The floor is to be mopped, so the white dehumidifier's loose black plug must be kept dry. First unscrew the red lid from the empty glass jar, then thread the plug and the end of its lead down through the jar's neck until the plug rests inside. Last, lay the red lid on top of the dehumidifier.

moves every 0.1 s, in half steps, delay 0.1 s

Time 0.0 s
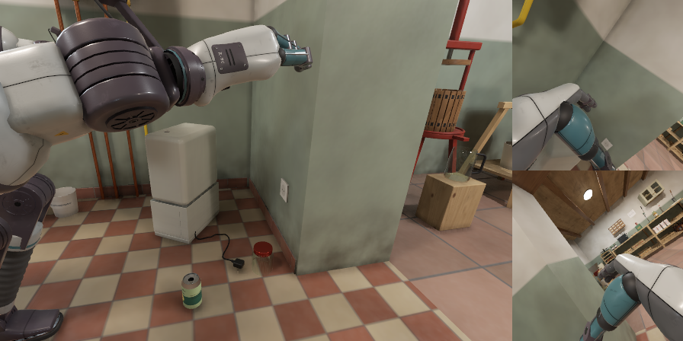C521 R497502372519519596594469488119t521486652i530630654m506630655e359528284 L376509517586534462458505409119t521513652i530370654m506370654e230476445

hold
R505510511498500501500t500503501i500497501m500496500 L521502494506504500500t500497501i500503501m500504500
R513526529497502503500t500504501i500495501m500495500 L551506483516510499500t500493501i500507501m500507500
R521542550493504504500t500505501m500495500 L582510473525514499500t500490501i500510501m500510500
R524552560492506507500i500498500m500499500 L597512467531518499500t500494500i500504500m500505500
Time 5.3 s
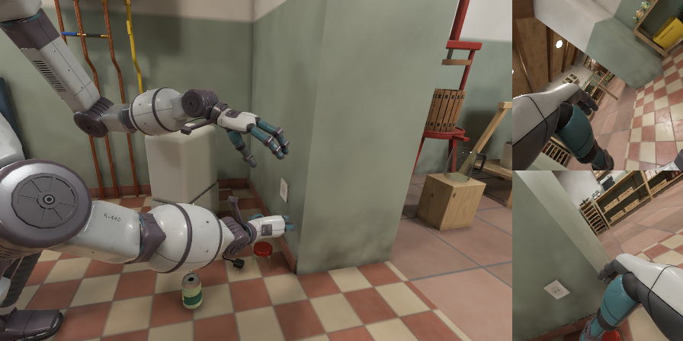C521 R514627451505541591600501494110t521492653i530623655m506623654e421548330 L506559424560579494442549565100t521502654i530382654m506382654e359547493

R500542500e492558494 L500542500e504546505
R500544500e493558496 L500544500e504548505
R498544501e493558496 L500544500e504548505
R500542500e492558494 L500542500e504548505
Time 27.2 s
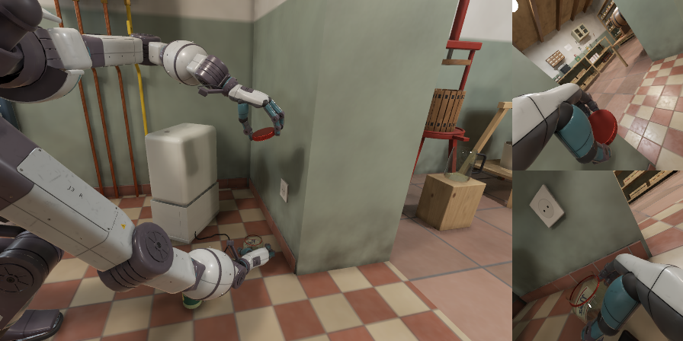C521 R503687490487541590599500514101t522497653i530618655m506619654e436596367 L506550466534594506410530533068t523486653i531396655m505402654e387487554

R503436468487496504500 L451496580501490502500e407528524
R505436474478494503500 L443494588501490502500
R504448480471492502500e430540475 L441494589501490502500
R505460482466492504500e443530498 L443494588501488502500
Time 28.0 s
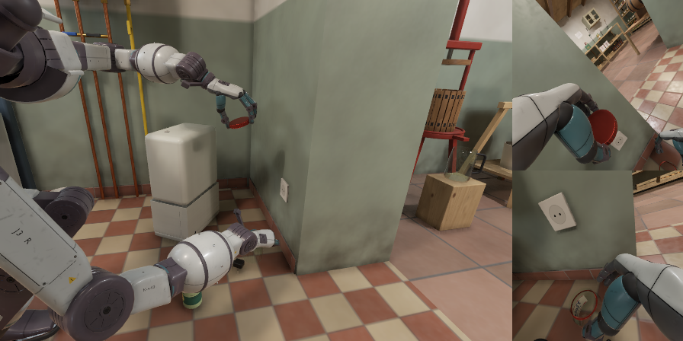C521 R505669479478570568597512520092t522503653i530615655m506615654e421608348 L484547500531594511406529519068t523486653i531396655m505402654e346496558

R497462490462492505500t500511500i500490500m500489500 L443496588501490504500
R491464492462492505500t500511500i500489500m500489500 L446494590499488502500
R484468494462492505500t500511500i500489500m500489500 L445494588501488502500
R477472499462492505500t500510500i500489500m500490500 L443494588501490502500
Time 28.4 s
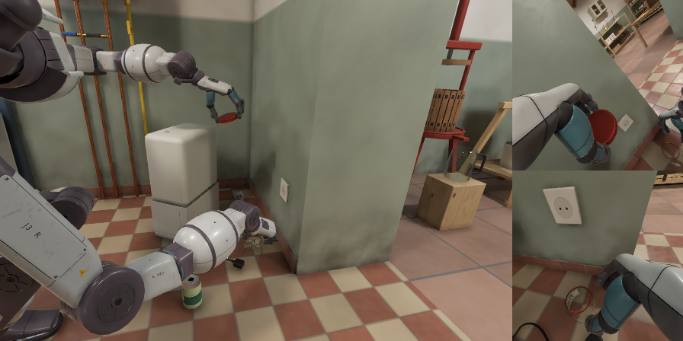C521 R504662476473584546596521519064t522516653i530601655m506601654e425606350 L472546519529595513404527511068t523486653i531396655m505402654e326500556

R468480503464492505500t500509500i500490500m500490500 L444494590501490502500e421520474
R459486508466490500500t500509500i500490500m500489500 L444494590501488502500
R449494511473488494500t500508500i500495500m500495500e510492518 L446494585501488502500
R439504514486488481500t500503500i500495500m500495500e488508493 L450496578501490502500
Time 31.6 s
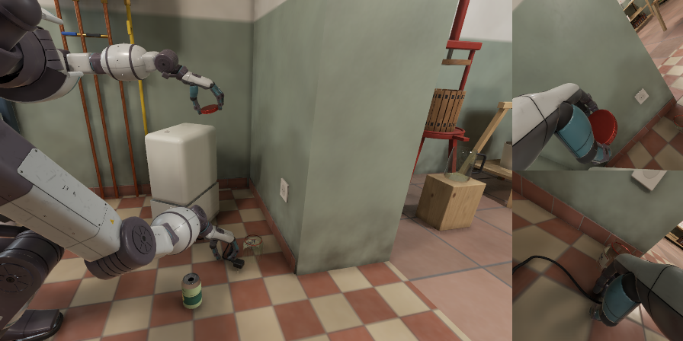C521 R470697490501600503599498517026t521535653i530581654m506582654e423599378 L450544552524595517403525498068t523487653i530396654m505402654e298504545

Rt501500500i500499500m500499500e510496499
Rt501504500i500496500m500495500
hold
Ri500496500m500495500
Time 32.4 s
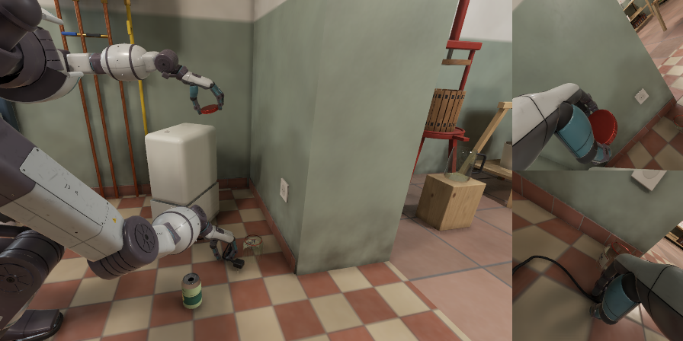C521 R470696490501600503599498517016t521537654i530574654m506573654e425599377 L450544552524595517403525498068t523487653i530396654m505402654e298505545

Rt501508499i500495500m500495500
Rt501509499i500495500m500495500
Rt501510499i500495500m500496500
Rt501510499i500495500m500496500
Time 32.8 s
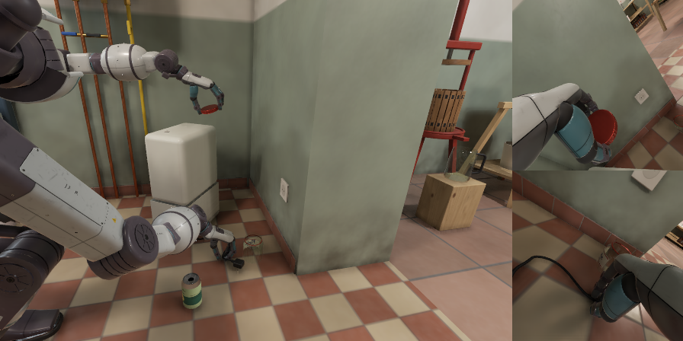C521 R469696490501600503599498517008t520538654i530568655m506566655e425599377 L450544552524595517403525498068t523487653i530396654m505402654e298505545

Rt501512499i500494500m500495500
Rt501513498i500495499
Rt501514498
Rt502517496i500494498m500497498
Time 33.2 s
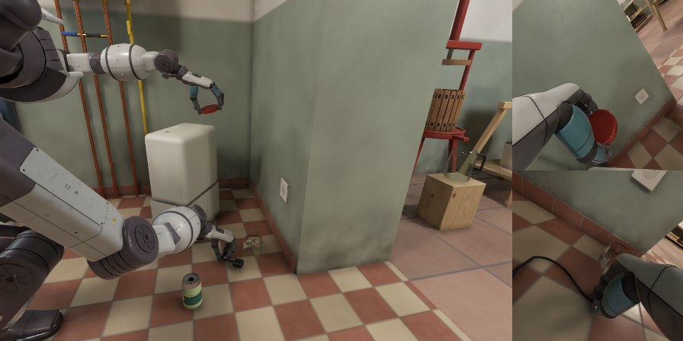C521 R469696490501600504599498517003t520539656i530562655m506563655e425599377 L450544552524595517403525498068t523487653i530396654m505402654e298505545

Rt503531491i499487495m501492496
Rt505543483i498479490m501487493
Rt506547480i498476488m501486492
hold
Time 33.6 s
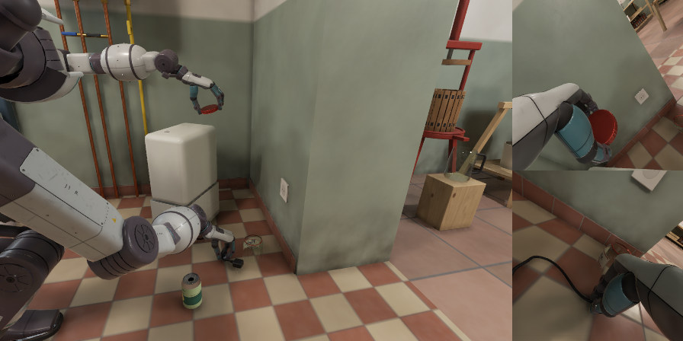C521 R469696490501600504599499517000t520541656i530561654m504562655e425599377 L450544552524595517403525498068t523487653i530396654m505402654e298505545

Rm504488493
Lt500473496i499520498
hold
hold
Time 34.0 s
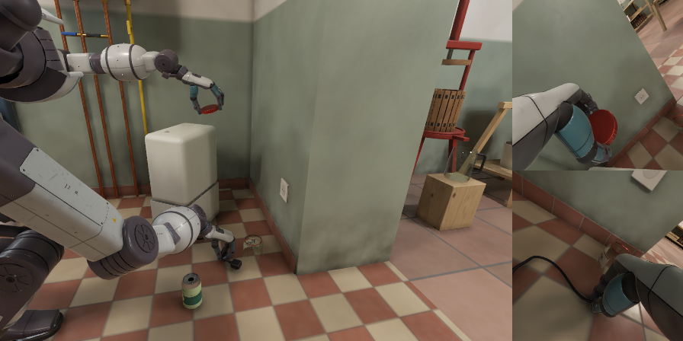C521 R469696490501600504599499517000t520542655i530561654m504561655e425599377 L450544552524595517403525498068t523487653i530396655m505402654e298505545

hold
R501488498e519492492
R501466498e537486483
R502440499501498498500e538490472
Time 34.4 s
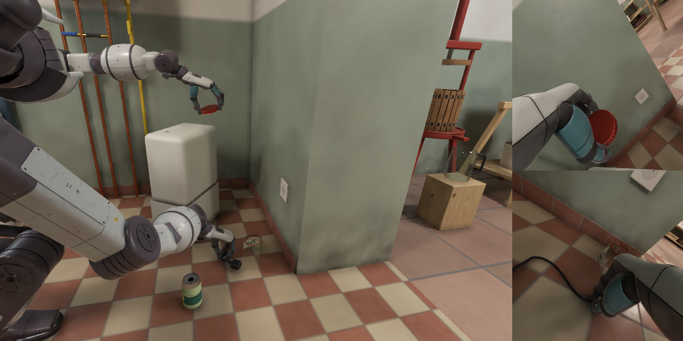C521 R470695490502600503599498516000t520543655i530561654m505561655e426598377 L450545552524595517403525498068t522487653i531396655m505402654e298505545

R498428499502494499500e533496463
R498416499505482496500e540496446
R498412499508470493500e544496430
R499408496512464490500e540498423
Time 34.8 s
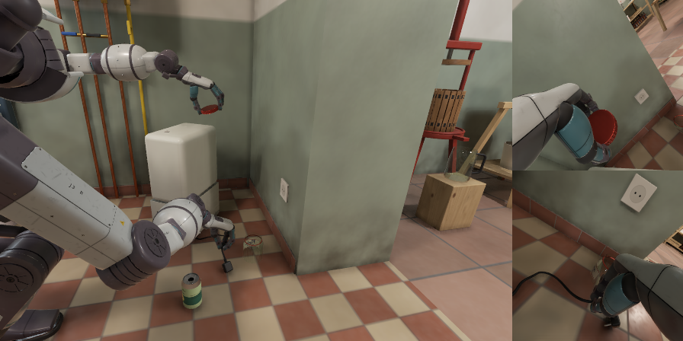C521 R469679490504600507597495525000t521543655i530561654m505561655e434597369 L450545552524595517403525498068t522487653i531396655m505402654e298504545

R501404498512464490500e543492427
R506406498512464490500e553480434
R511408503512462490500e560468442
R531418512512462492500e564458456
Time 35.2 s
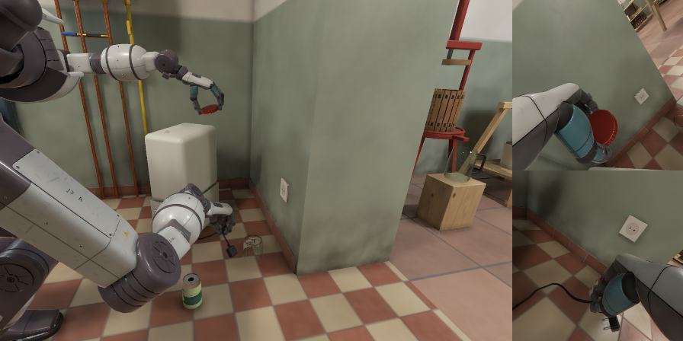C521 R470660490509598516587484547000t521543655i530561654m505561655e443595354 L450545552524595517403525498068t522487653i531396655m505402654e298505545

R548430521514464492500e566452470
R562452527512466492500
R568470532512466492500
R567486530510470493500
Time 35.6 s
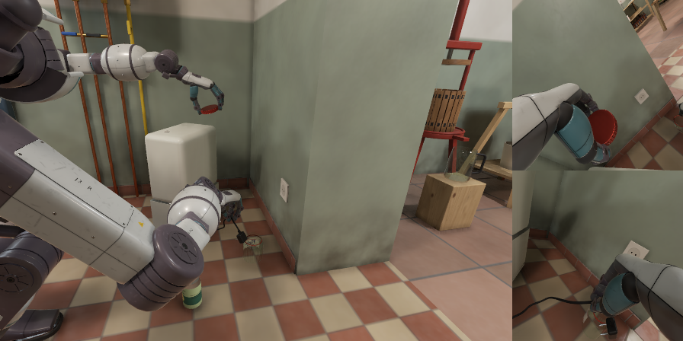C521 R480647495510596527571474566000t521543655i530561654m505561654e456586348 L450544552524595517403525498068t522487653i531396655m505402654e298505545

R562494527511474495500e538460509
R551498524509480495500e533462513
R546498520507486496500e525470515
R534498517504492499500e515480516
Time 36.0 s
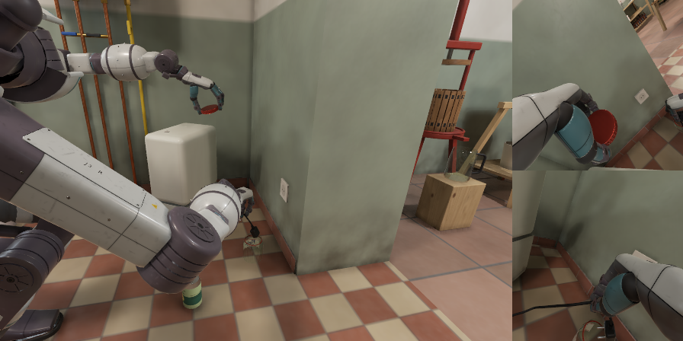C521 R491646500509594534557467575000t521543655i530561654m505561654e464578350 L450544552524595517403525498068t522487653i531396655m505402654e298505545

R528498510
R514498506
R505498503
Lt502473496m502507498
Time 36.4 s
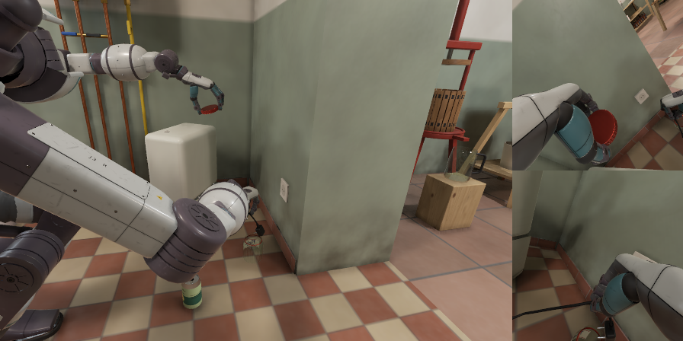C521 R496646502509593535556466576000t521543655i530561654m505560654e466575352 L450544552524595517403525498068t522487653i531396655m505402654e298505545

hold
hold
hold
hold
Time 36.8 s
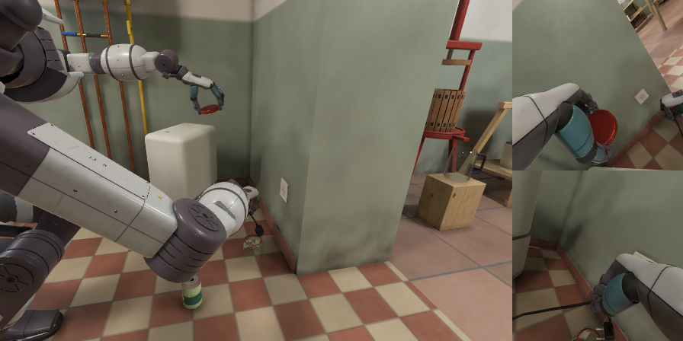C521 R496646503509593535556466576000t521544655i530561654m505560654e466575353 L450544552524595517403525498068t522487653i531396655m505402654e298505545

Lt502472496m501508499
hold
Rm502489494
hold
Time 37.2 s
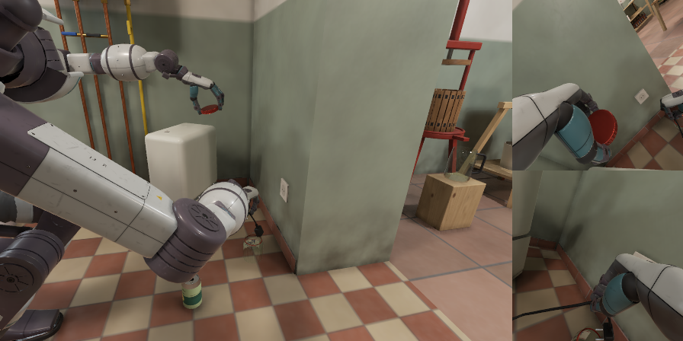C521 R496646503509593535556466576000t521544655i530561654m505560654e466575353 L450544552524595517403525498068t522487653i531396655m505402654e298505545

R492500502
R483502507
R478504509
R478504509
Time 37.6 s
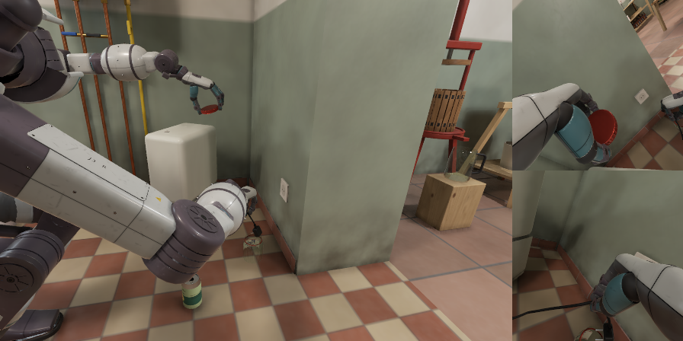C521 R494647504509593535556466576000t522544655i530561654m506560654e465576353 L450544552524595517403525498068t522487653i531396655m505402654e298505545

R485512505
R494522502 Lt502473496
R502530499
R504532499
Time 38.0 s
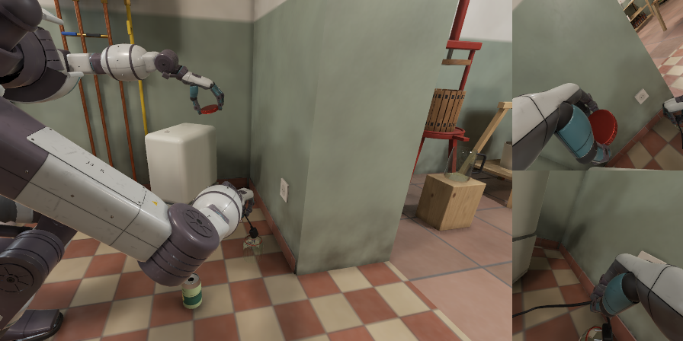C521 R491650504509593535556466576000t522544655i530561654m506560654e463578354 L450544552524595517403525498068t523487653i531396655m505402654e298505545

R502532499
R502534499
R502532499e490508509
R505532496
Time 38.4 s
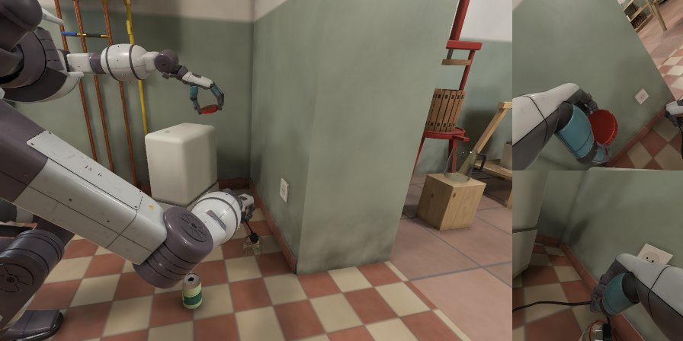C521 R492657504508593535556466576000t522544655i530561654m506560654e459581356 L450544552524595517403525498068t523487653i531396655m505402654e298505545

R508530493
R512528490
R515526487
R516524483
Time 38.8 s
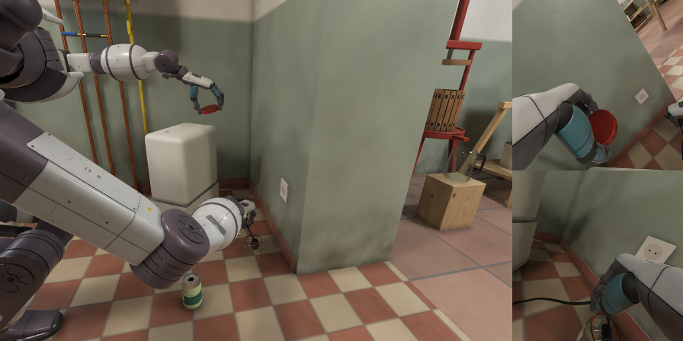C521 R494663503509593535556466576000t522544655i530561654m506560654e458583357 L450544552524595517403525498068t523487653i531396655m505402654e298505545

R517522480
R520520482
R518518484
R516516485
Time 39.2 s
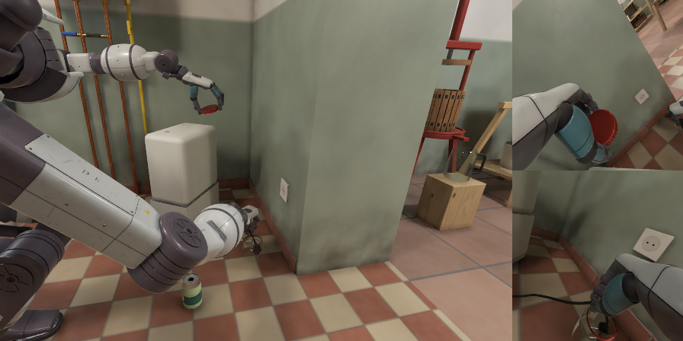C521 R497668499508593535556466576000t522544655i530561654m506560654e457584356 L450544552524595517403525498068t523487653i531396655m505402654e298505545

R512514486
hold
hold
hold
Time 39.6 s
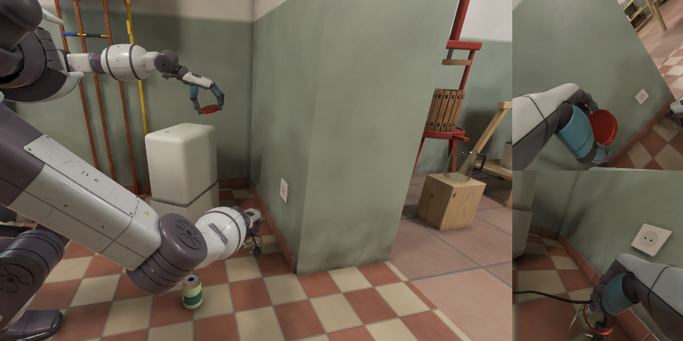C521 R499670497508593535556466576000t522544655i530561654m506560654e457584355 L450544552524595517403525498068t523487653i531396655m505402654e298505545

hold
R500498500t504540482i499478489m501490494
R500494500t502531489i499485494m501494496
Rt501513496i500499499m501504499
Rt500501498i501512502m501511500
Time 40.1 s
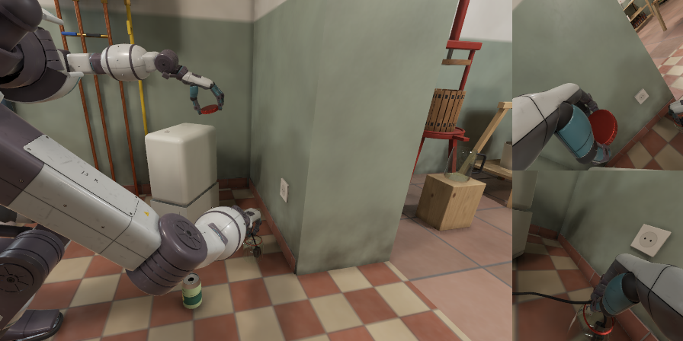C521 R499669497509593535556466576000t522544655i529562655m505560654e457584355 L450544552524595517403525498068t523487653i531396655m505402654e298505545

Rt500498498i500516501m501515500
Rt500495497i500522499m500515501
Rt500492499i500518499m500510501
Ri500506499
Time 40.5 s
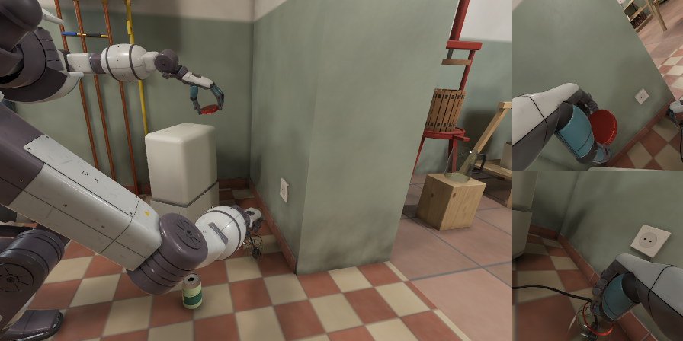C521 R499669497509593535556466576017t521540653i530578654m506577654e457584355 L450544552524595517403525498068t523487653i531396655m505402654e298505545

Rt500498501i500499500
R500496500t500498501i500497500m500502500 L497500503t503474496i497519498m501507498
R500474500t500494501i500503500m500505500 L484502515497496505500
R499448498t500493500i500505500m500506500e532472480 L466506531495492510500e483506491
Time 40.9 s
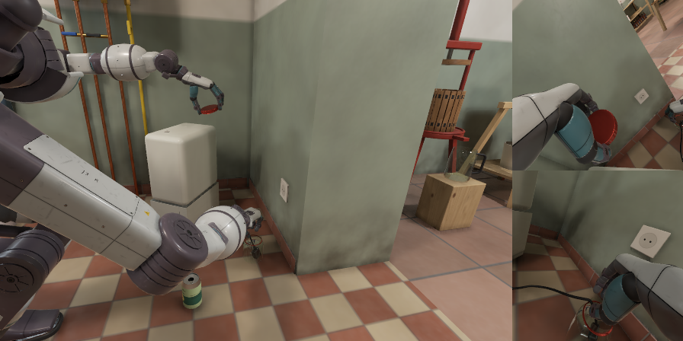C521 R499668497509593535556466576025t521535653i530581655m506581655e457584354 L449545553524596517403525498068t524487653i530396654m505402654e298505545

R492422488t500496500 L449510545491490513500e475508487
R483414470498500499500 L438510552490488516500
R465422448 L436512557490488516500t500474497
R453440428499502498500 L438516556491488517500e475500487
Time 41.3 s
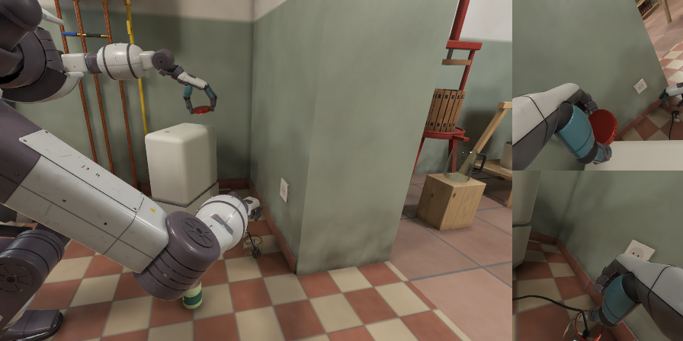C521 R497652493510593535556466576035t521530654i530586655m506586655e464578347 L438547562514598512402515489068t524487653i530396654m504402654e293505542

R443464415499502498500 L441528553491488517500m502506499e483500491
R442478413498500499500 L449540547493488517500t500474497e488498493
R449486419498500499500 L462552534494490514500e493500496
R455488432 L477552521497494509500
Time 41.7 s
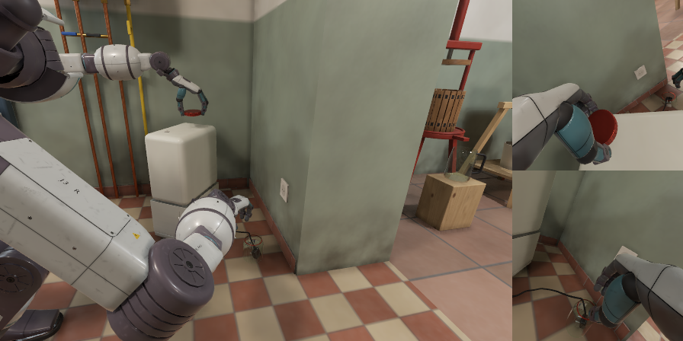C521 R486644476512593534556466575035t521530654i530586655m506586655e463579327 L426553572502600507402503481068t523487653i530396654m505402654e289505540

R463492446e490502447 L488544510
R473496458498502501500e494500460 L497534503
R485498477 L500520500
hold
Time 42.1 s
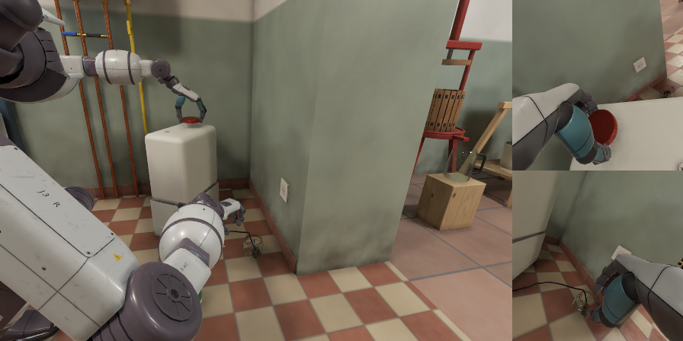C521 R479642466513593533557466575035t521530654i530586655m506586655e461580315 L424562574499600505402500479068t523487653i530396654m505402654e289505540

R500500500 Lt500473497i499519499m502507499
hold
L500502500
L500510500t500472496i499521498m502508498
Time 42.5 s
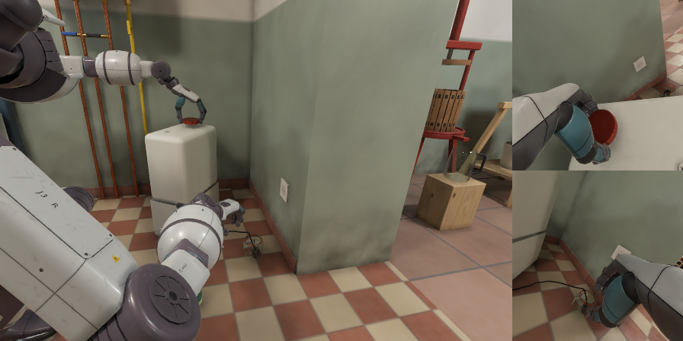C521 R479642466513594533557466575035t521530654i530586655m506586655e461580314 L424562574499600506402500479068t523487653i530396655m505402654e289505540

L500518500t501471496i498522498
L500518500t501470496m502509498
L500516500i498522497
L500512500
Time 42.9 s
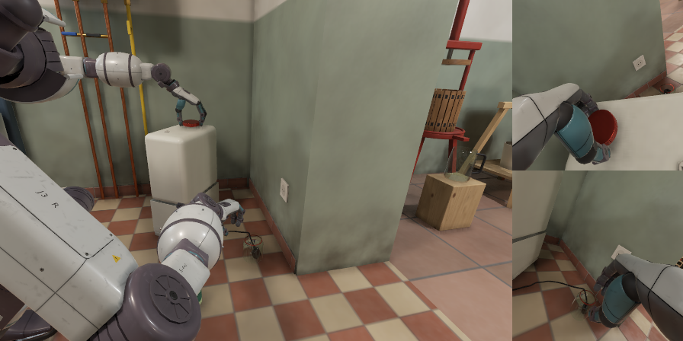C521 R479642466512594533557466575035t521530654i530586655m506586655e461580314 L424566574499600506402500479068t522487653i531396655m505402654e289505540

Lt501477498i499517499m501507499
L498508501t500492500i499505500m500502500
Lt500499500i500499500m500499500
Lt501500500
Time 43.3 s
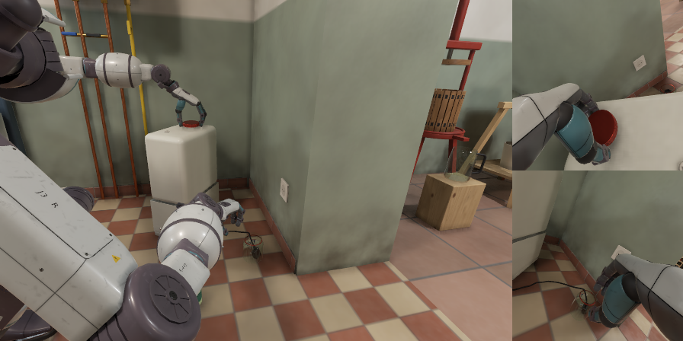C521 R479642466513594533557466575035t521530654i530586655m506586655e461580314 L424566574500600506402501479069t522488653i531396655m505402654e289505539

Lt501500500i500499500m500499500
Li500499500m500499500
Lt500502500i500496501m500497500
Lt500506500i499491500m501490500
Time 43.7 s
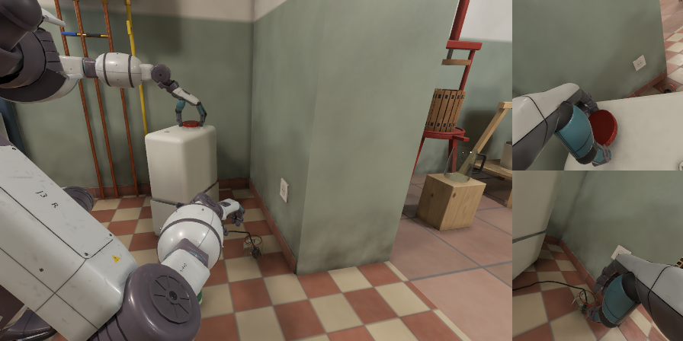C521 R479642466513594533557466575035t521530654i530586655m506586655e461580314 L424566574500600506402501479072t522489653i531395655m505399654e289505539

Lt499510500i499486500m501487500
Lt499507500i499486499
Lt500505500m500496500
Lt500503499i500499499
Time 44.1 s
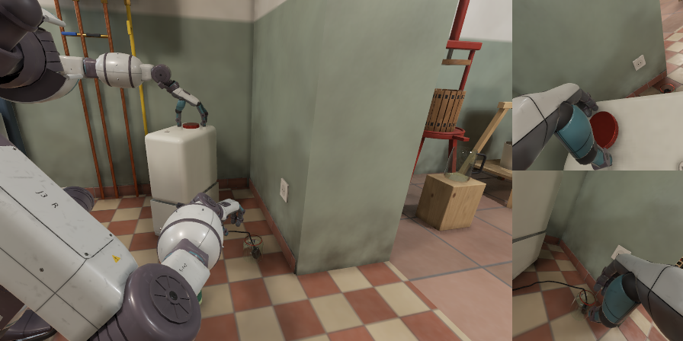C521 R479642466512594533557466575035t521530654i530586655m506586655e461580314 L424566574499600506402500479093t521497653i530380655m505387654e289505540

Lt500501500i500503500
Lt500499500i500506500
Lt500496501i500503501m500501501
Lt500491500i500505501m500502500
Lt501487500i500507501m500504500
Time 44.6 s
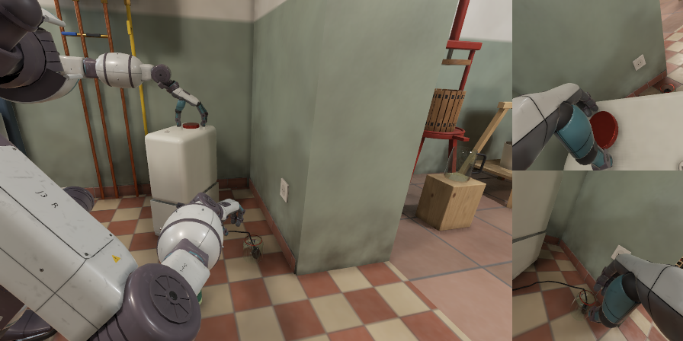C521 R479642466512594533557466575035t521530654i530586655m506586655e461580314 L424566574499600506402501479093t521498653i530383654m506387654e289505540

Lt501486500i500508501m500504500
Lt501493500m500502500
Lt500500501i500505500m500499500
Lt500504501i500503500
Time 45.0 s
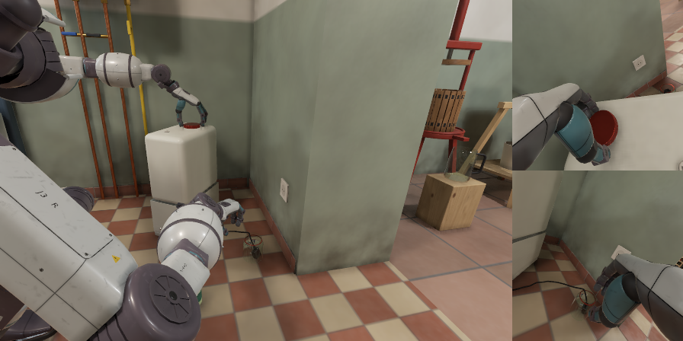C521 R479642466513594533557466575035t521530654i530586655m506586655e461580314 L424566574499600506402501479077t522487653i530388655m506391654e289505540

L500504500t500506500i500501500m500498500
Rt500496500i500504500m500504500 L498494501t500501499m500504500
Rt500493500i500507500m500507500 L498476501t500505499i500499499m500498500
Rt500490500i500510500m500510500 L500448500t500505500i500498500m500497500e498504499
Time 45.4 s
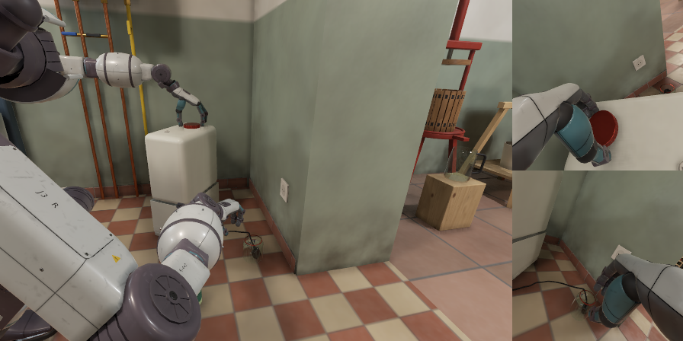C521 R479643466512594533557466575037t521530654i530587655m506587655e461580314 L424566574499600506402500479080t522490654i529390655m506390654e289504540

Rt500489500i500510500m500510500 L503428497502500499500t500508500i500496500m500494500e500506500
Rt500489500i500511500m500511500 L507412488508500493500t500507500i500495500m500495500e494504495
Rt500489500i500511500m500511500 L512402478515500487500e487504491
Rt500491500i500508500m500508500 L519402467520500482500e489504491
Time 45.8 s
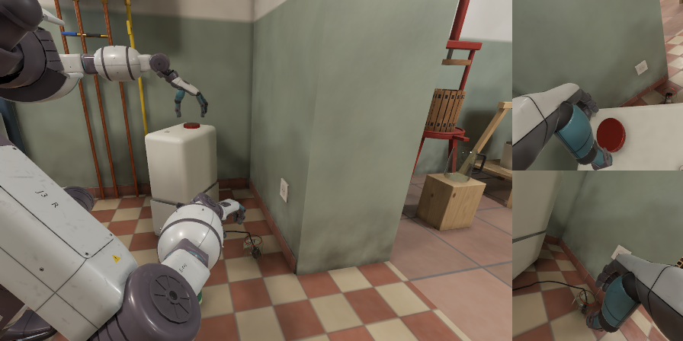C521 R479643466512594533557466575063t521517654i530600655m506600655e461580314 L424552573501600508402503479092t521497653i530386655m505385654e288505539

L526414461520500483500e494508495
L529430458518500484500e502508499
L529442458515500487500
L524460463512502490500
